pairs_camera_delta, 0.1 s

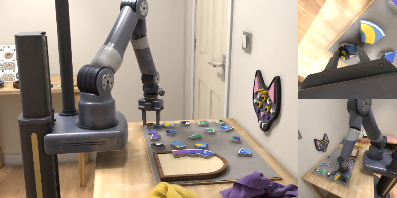R 11 119 1792, 1 97 26, 93 8 -36, 56. Base. Camera 611, -1 -97 -26

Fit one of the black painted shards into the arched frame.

position x=+1 y=-12 z=-4 rotation rx=-0.1 ry=+0.0 rz=+0.0 grip=-5 | base forward=+0 left=+0 turn_left=+0.0
